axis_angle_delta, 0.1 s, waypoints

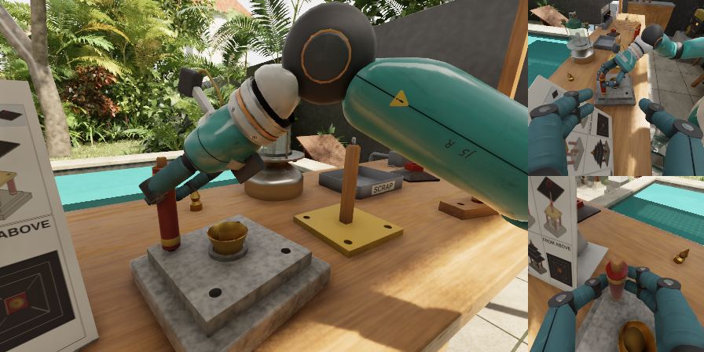R 501 29 985, 48 65 -59, 82 -57 4, 16, tips 0 -17 144, 12 16 146, -12 17 146. L 378 174 1140, 36 -77 -53, -91 -42 -1, 63, tips 0 41 145, 12 -40 147, -12 -39 146. Base. Head -14 16. Camera 198 -23 1085, 93 -23 -28, -24 -97 0

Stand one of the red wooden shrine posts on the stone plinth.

right position: 0.0 -0.1 -1.3; rotation: 0.03 0.99 -0.10 0.4; gripper: 0.2; thumb: 0.0 1.9 -0.9; index: 0.0 -1.3 -0.5; middle: 0.0 -1.8 -0.7
left position: 0.0 -0.1 -0.1; gripper: 6.3; thumb: 0.0 -0.1 0.0; index: 0.0 0.0 0.0; middle: 0.0 0.0 0.0
base: 0.0 0.0 0.0
head: 0.8 -0.3
